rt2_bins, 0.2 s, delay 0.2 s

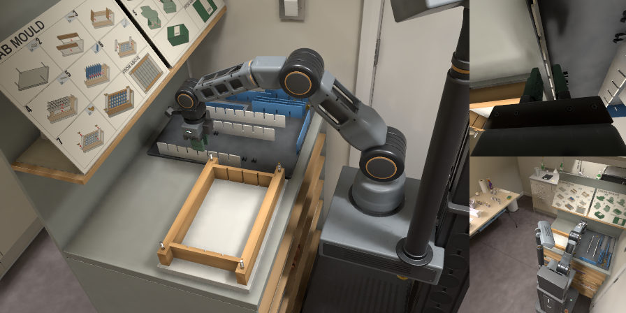R 601 27 81, 0 0 -100, 2 -100 0, 22. Base. Camera 18 934 968, 34 -66 -67, -92 -37 -10

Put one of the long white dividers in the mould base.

0 128 128 111 128 128 128 196 128 128 128
